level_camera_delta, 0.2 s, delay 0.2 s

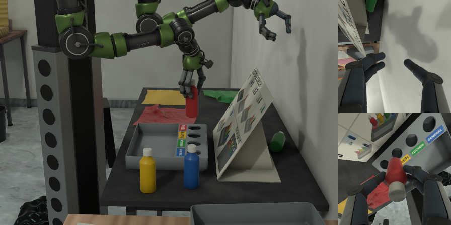R 85 451 1576, 0 100 0, -65 0 -76, 36, tips 0 -26 145, 12 26 146, -12 29 147. L 396 247 1639, 36 64 -67, 93 -33 19, 41, tips 0 29 146, 12 -28 146, -12 -29 146. Base. Camera 654, 0 32 95, 100 0 0

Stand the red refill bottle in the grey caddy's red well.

R513540563500503500485t500514496i500487496m500486497 L500500500500500500501t500501500i500500500m500500500 B500500500
